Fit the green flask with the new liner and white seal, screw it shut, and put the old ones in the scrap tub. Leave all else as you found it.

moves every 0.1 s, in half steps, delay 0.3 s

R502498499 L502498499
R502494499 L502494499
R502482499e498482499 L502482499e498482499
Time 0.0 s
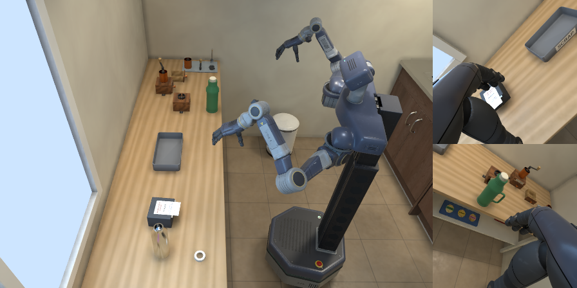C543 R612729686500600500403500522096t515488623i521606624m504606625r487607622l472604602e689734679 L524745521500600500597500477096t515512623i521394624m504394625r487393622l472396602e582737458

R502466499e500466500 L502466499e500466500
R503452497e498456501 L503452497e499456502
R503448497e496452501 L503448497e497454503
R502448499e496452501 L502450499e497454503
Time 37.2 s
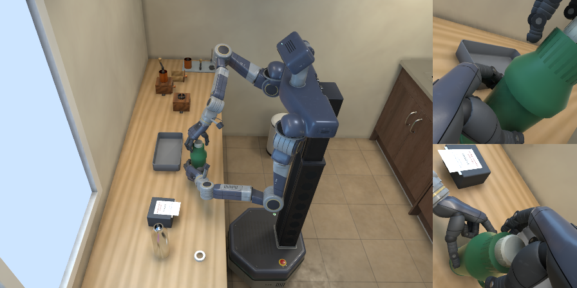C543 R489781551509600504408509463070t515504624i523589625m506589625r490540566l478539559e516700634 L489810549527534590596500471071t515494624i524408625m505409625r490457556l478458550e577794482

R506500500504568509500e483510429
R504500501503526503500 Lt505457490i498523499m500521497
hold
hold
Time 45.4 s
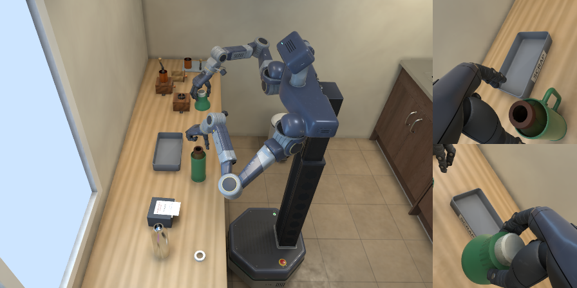C543 R491750618505600503408506461050t517515624i524580625m506580625r490543556l478542551e569708677 L489774551500600500578500438096t515509624i523398625m506397626r490460566l478461560e526753463

R505490549501534504500e520508502
R503494528501520502500t502542486e503522505 L501500498
R501496511e499512504
R502498499500502500500
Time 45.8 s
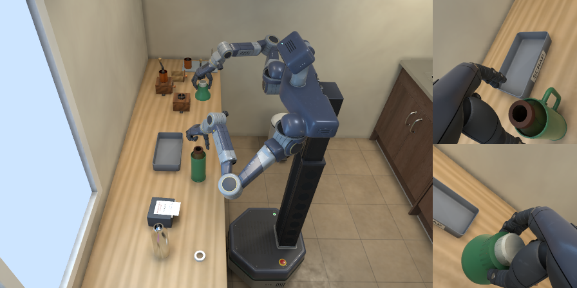C543 R492747635501600500400501501050t517515624i524580625m506580625r490543556l478542551e583705677 L490773550500600500578500438096t515509624i523398625m506397626r490460566l478461560e526753463

hold
hold
hold
hold
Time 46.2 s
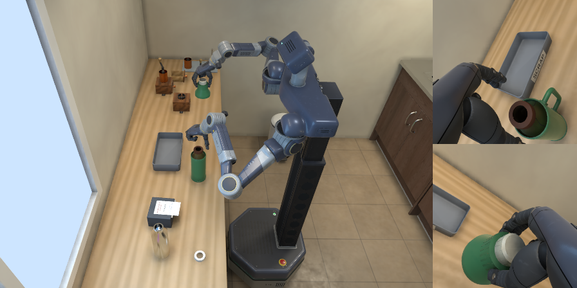C543 R491746638500600500400500507050t516515624i524579625m506580625r490543556l478542551e584708678 L489774551500600500578500438096t515509624i523398625m506397626r490460566l478461560e526753463

L501500496
R501496496
hold
L503498497
hold
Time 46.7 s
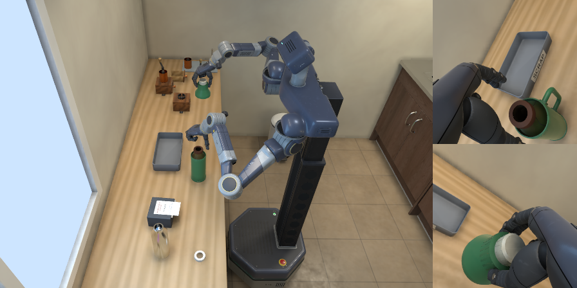C543 R491746638500600500400500507050t516515624i524579625m506580625r490543556l478542551e584708678 L489774550500600500578500438096t515509624i523398625m506397626r490460566l478461560e526753463

Lt500496501i500503500m500502500
L502500499t500487501i500511500m500510500
L502504499t500486501i500512500m500511500
L502508499t500489500i500511500m500511500
L502510499t499500500i500501500m500501500
L502510499t500487500i500507500m500507499r500499498l501500498
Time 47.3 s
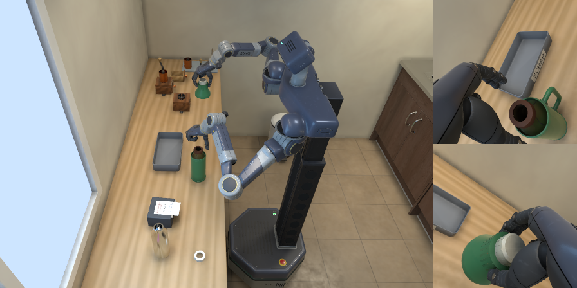C543 R491746638500600500400500507050t516515624i524579625m506580625r490543556l478542551e584708678 L489774550500600500578500438088t515504625i523403626m506401626r490460566l478461560e526753462

L502512499t500497500i500503500m501505500r499500500l501500500
L502514499t500499499
L501514496t500496499i500504500m500505500r499500500l500499500
L501518496t501481497i500511499m500510498r500500497l500500498
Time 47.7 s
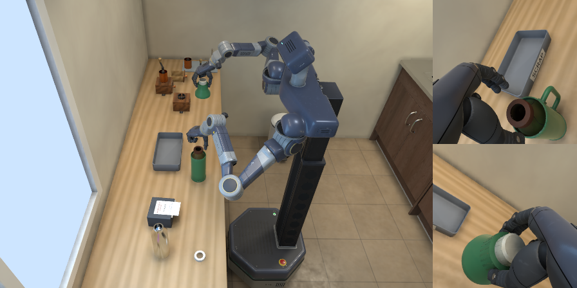C543 R491746638500600500400500507050t516515624i524579625m506580625r490543556l478542551e584708678 L489776550500600500578500437068t515494625i523412626m506410625r490460566l478461560e527754462

L502524499t500501500i500499500m500499500r501500500l501500500
L502532499l500500501
L502540499m500494501r500500502
L502534499t500505500
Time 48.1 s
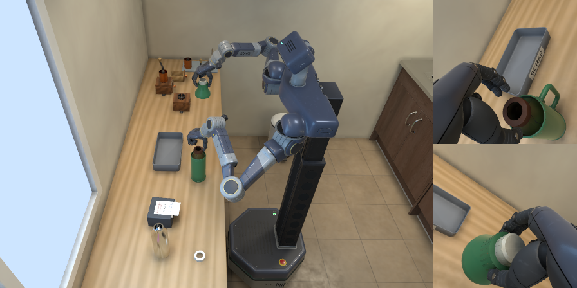C543 R491746638500600500400500507050t516515624i524579625m506580625r490543556l478542551e584708678 L489780550500600500578500437050t515484624i523419625m506419625r490460565l479461559e528757462

L503522497
hold
L502502499
hold
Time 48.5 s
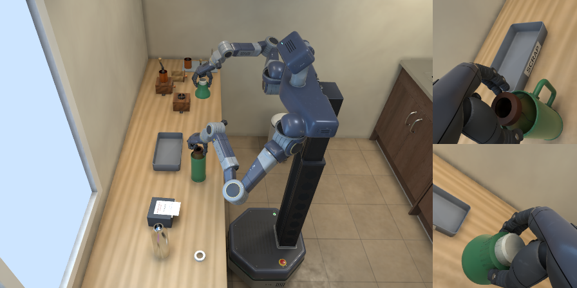C543 R491746638500600500400500507050t516515624i524579625m506580625r490543556l478542551e584708678 L489787550500600500578500438061t515491624i523415626m507415625r490460566l478461560e532761462

hold
L502498499500498500500t500497500i500502500m500503500
Lt500494500i500504500m500505500
L503498497500498500500m500505500e496494499
L501500496500496500500t500495500i500504500m500505500
